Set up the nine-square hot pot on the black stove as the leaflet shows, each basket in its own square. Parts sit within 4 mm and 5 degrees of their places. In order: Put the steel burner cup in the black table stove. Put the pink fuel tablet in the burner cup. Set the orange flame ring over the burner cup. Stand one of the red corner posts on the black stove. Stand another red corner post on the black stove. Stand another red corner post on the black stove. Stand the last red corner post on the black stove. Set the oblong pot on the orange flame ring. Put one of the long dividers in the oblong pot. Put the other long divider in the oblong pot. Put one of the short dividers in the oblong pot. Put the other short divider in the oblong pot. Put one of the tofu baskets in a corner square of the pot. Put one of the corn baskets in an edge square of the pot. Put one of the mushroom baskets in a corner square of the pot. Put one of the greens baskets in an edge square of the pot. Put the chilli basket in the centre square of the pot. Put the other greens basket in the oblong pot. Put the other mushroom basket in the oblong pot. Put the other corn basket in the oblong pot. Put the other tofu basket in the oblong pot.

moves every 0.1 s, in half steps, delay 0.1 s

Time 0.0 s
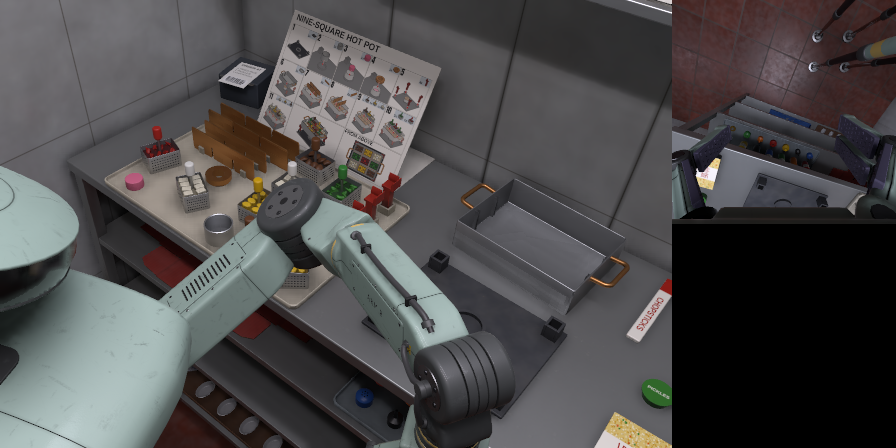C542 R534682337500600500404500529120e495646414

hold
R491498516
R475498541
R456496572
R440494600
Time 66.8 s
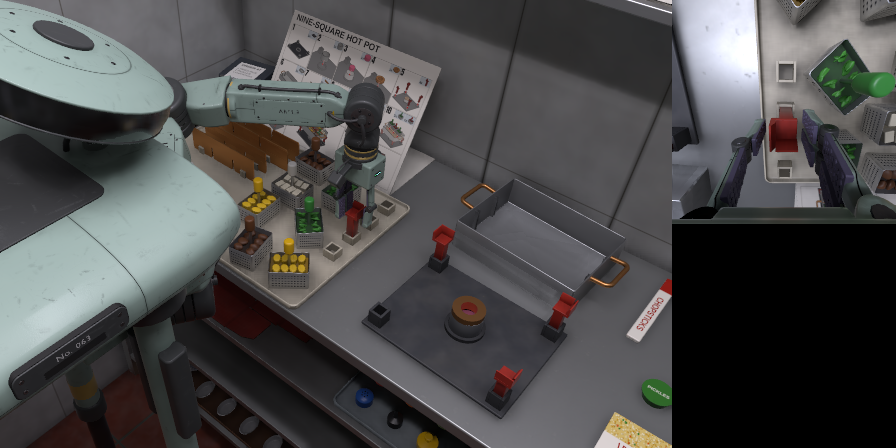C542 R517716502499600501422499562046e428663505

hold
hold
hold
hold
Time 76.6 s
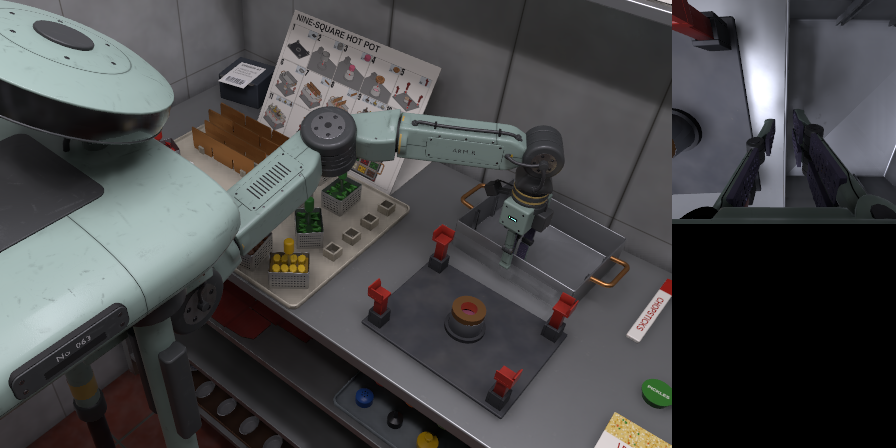C542 R593721479500600500569500572022e503663487

R500538500
R500520500
R500506500
hold
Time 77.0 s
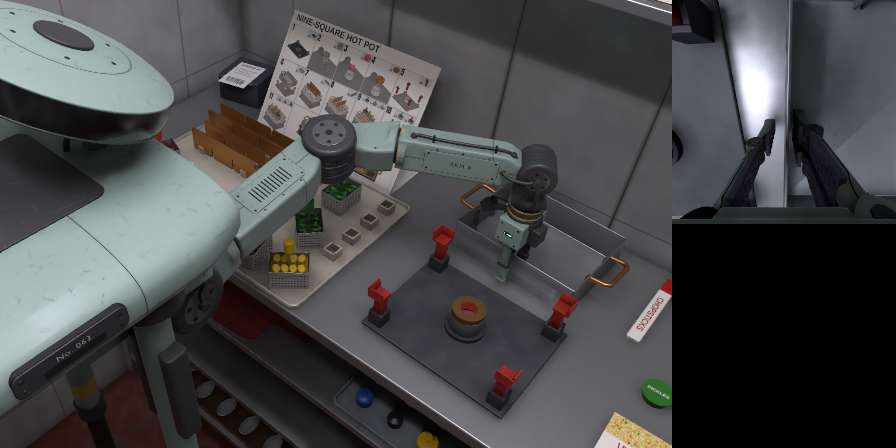C542 R593729479500600500569500572022e503668488

hold
R500498500500500500478
hold
hold
hold
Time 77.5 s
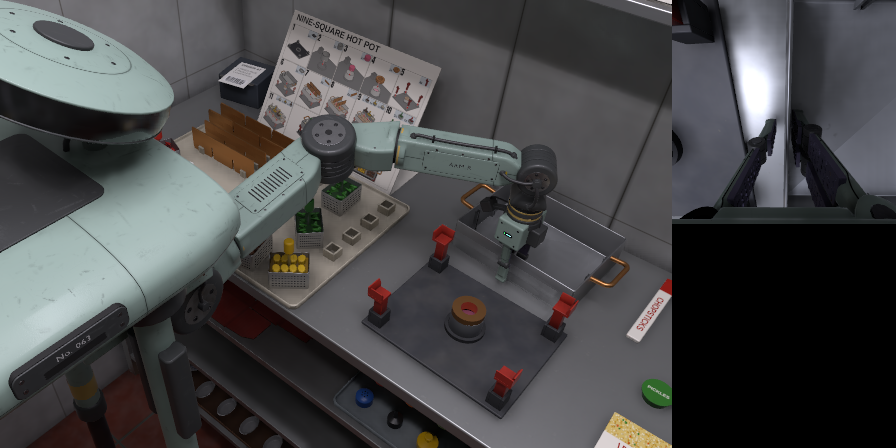C542 R593729479500600500569500572016e503668488

hold
hold
hold
hold
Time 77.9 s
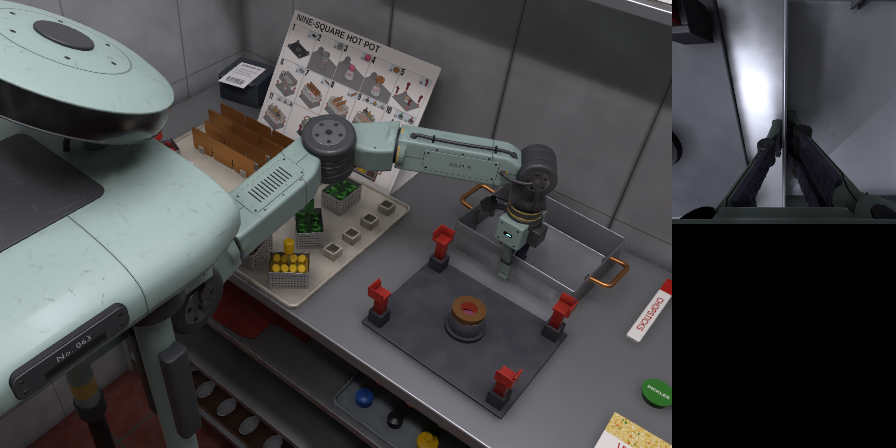C542 R593729479500600500570500572003e503668488

R500494500
R500482500
R500466500e499480494
R500454500e499472492
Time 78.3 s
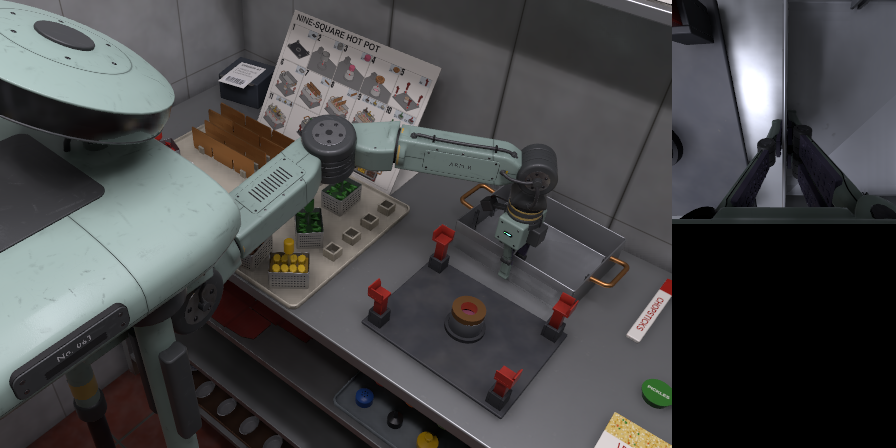C542 R593728479500600500570500572003e503668488

R504446501
R503430500
R502424501506500492500
R500426503
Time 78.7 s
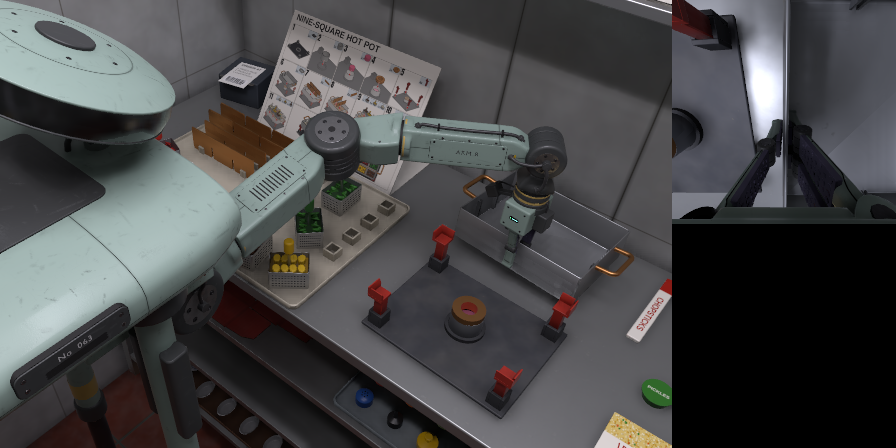C542 R593719479497600497569504572003e504663485

R502428501508500493500e489460492
R501426498509500492500e489456492
R500426497e490460490
R500434500508500493500e487468490
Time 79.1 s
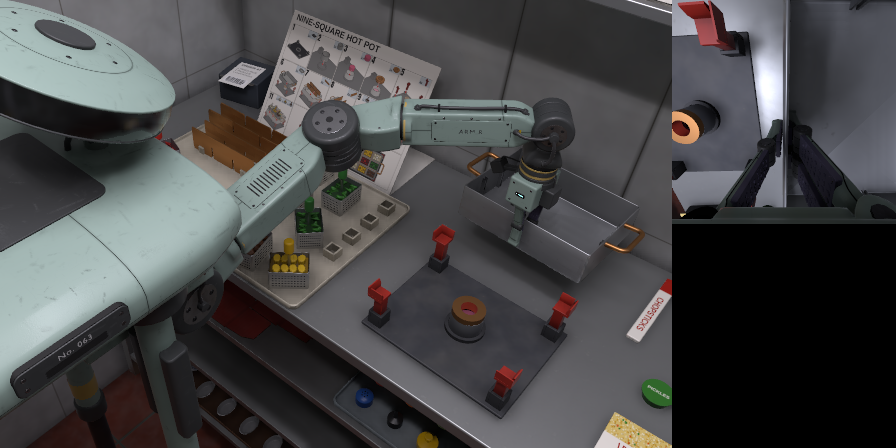C542 R593705479499600499569501572003e504657483

R502450501508500493500e490474493
R502470501e491482498
Re489490504
hold
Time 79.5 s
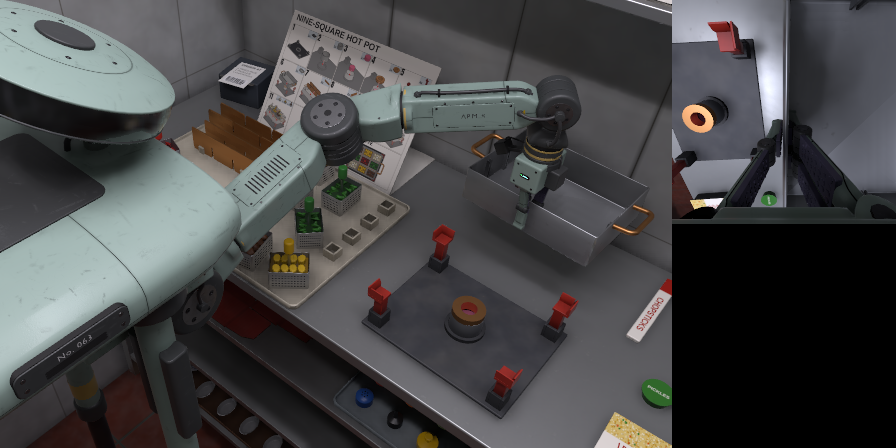C542 R593695479501600500569499572003e504653481

hold
R482492477509498492500
R461492451e457478528
R444492431e451484533
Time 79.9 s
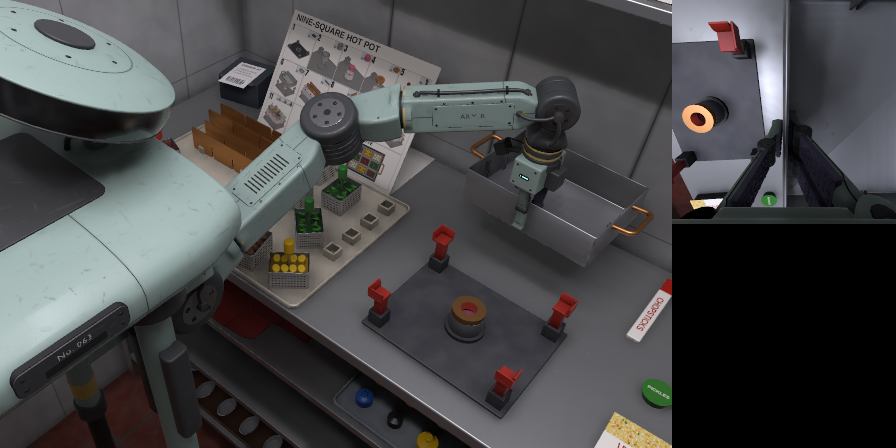C542 R592696478501600501569499573003e502652482

R437494423505498494500e459496532
R436496418505498494500e461492526
R436496418e470498520
R435494417504500495500e480506517
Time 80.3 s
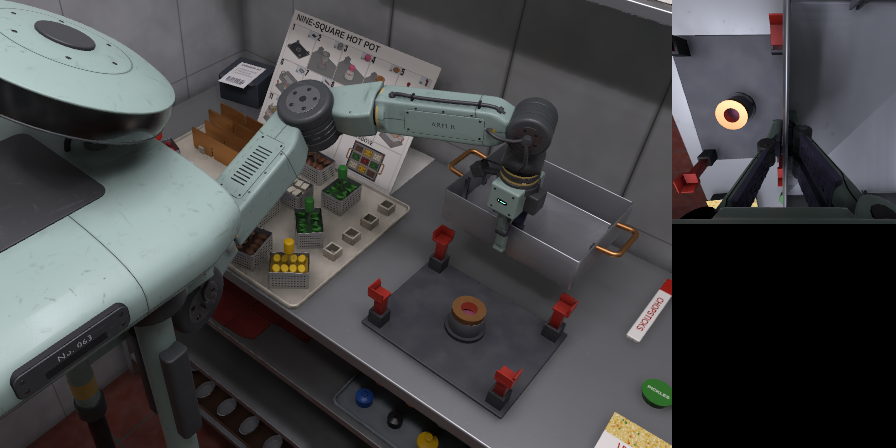C542 R580696462503600503567495574003e493651489

R434496418505498496500e482500511
R434496418505498496500e485486504
R433496415504498495500e486478499
R436498418e498494499
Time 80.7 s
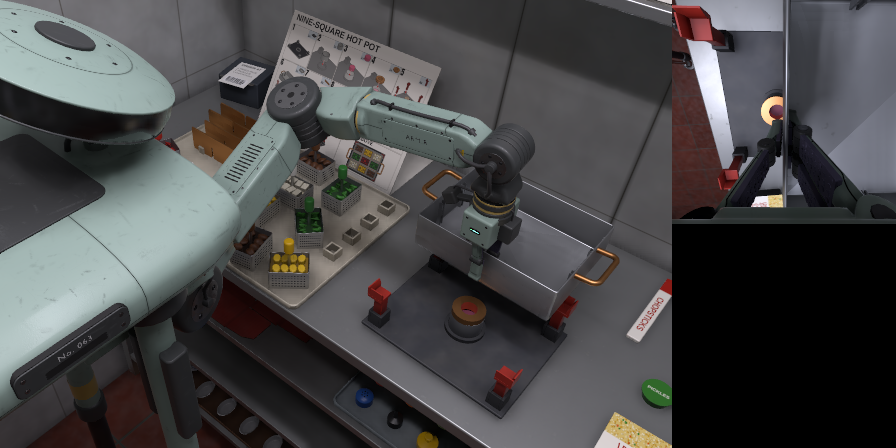C542 R566697444504600504566494575003e489651491

R436502422505500496500e507510500
R445504434505500496500e511508496
R458502449e508496493
R477498470e503488492
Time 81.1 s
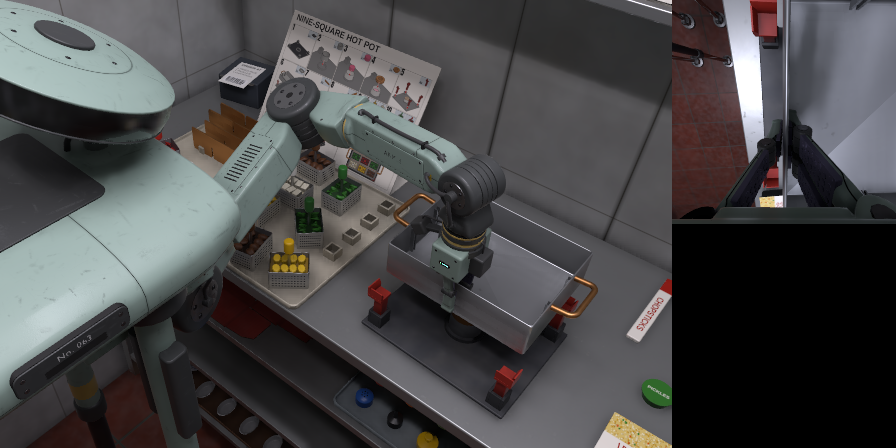C542 R553698428505600504564493576003e490652491

Re501490496
hold
hold
R500496497504500498500
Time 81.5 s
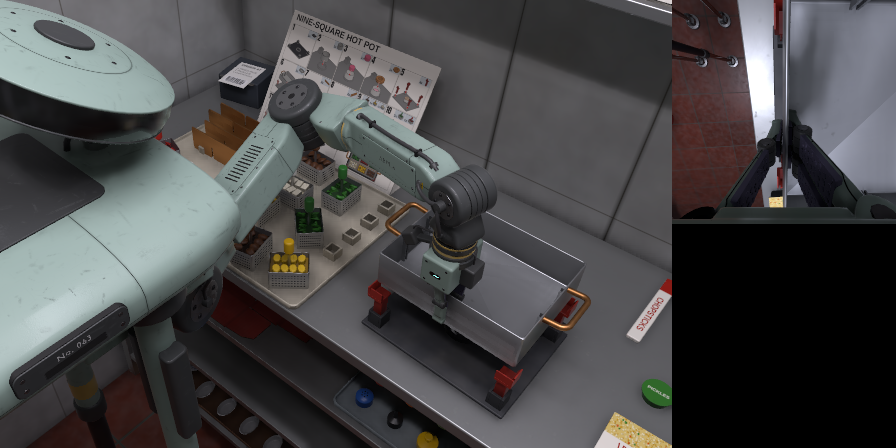C542 R551699425504600504565495576003e491652491

R500500497503500500500e504500498
R501506498e503502500
R502512501e499500502
R500512500e497498500
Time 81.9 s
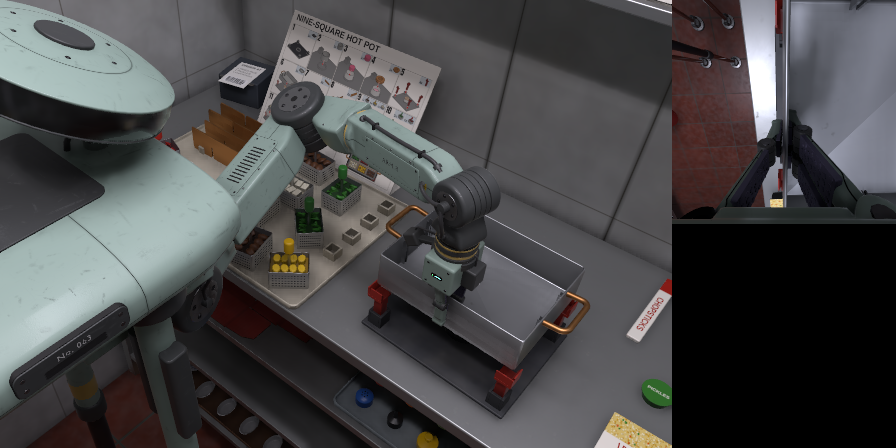C542 R551700424502600502565497576003e492654491

R498512499e497496500
R498512499e499500502
R500512500e499498502
R500512500e499500502
